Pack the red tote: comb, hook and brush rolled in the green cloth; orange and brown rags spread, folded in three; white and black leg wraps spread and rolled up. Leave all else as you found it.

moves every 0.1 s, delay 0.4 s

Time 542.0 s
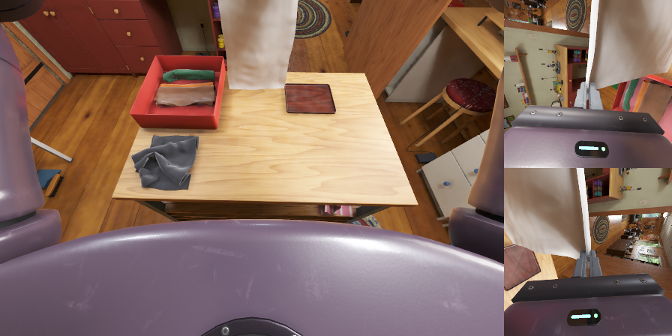C563 R527537430501555583501417555005e556510308 L475537430501555583500583445004e443512310 E500563

R500514482501500500500 L499513482e467480488
R500514480e534490490 L499514480e472482486
R501515481e530494491 L500515481
R501516483 L500517483
R500516484 L499517484
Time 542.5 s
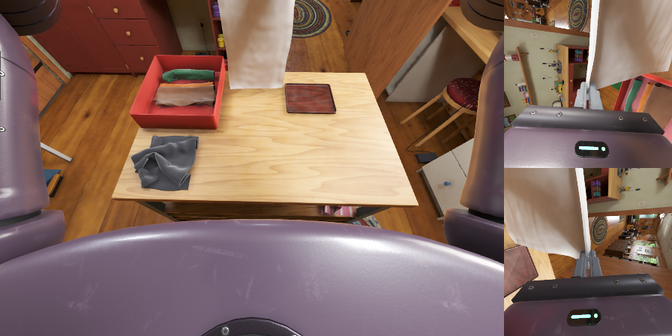C563 R526543430500553585500415553005e561511307 L475544430501553585500585447004e436511309 E500563

R500516483 L499516483
R500516481 L499514482
R501516480 L500515481
R501520479498500500500 L500520478498500500500
R500525477497500500500e517495490 L500526476497500500500
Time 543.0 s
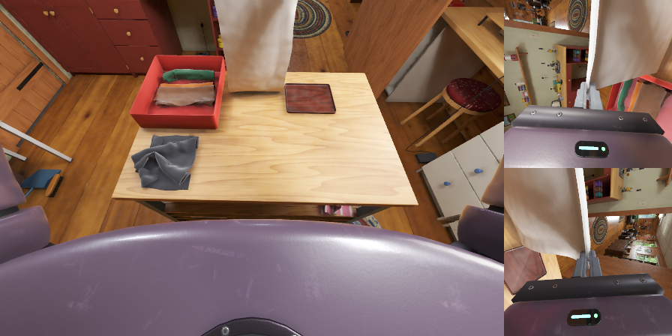C563 R526551419500553585500415553005e572510305 L474551420501553585500585447004e426508306 E500563

R500528476497500500500e516495490 L499528476497500500500
R500528475496500500500 L499528475496500500500
R500528475496500501500 L500528475496500499500e486495491
R500529475496500501500 L500528475496500499500
R501529474496500500500 L500528475496501500500
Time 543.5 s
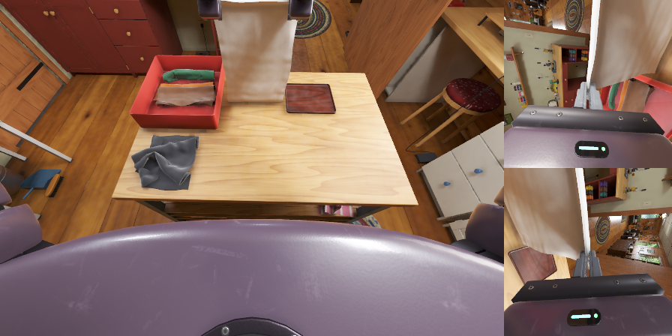C563 R526561407500555584500416555005e580510302 L474561408501555584499584445004e419508304 E500563

R500528474496500500500 L500528475496501500500
R500527476496500500500 L500527475496500500500
R500528476496499500500e510499493 L500527475496500500500e492498494
R500528475496499501500e509499493 L500528475496500499500e492498494
R500527475496500501500 L500527475496500499500e492500496
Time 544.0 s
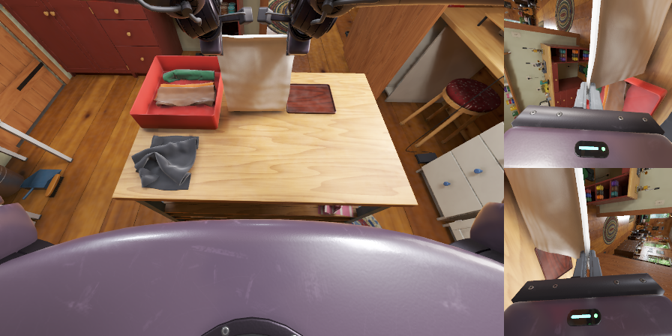C563 R525575392499560580501420560005e586512301 L474576393503560580500580440004e413510302 E500563

R500527475496500500500 L500527475496501500500e493501497
R500528475496500500500 L500528476496501500500e495501498
R500528476496500500500 L500528476496500500500e495500498
R500527476496499500500 L500527476496500500500e497501499
R500527475496499501500 L500527475496500500500e497502500
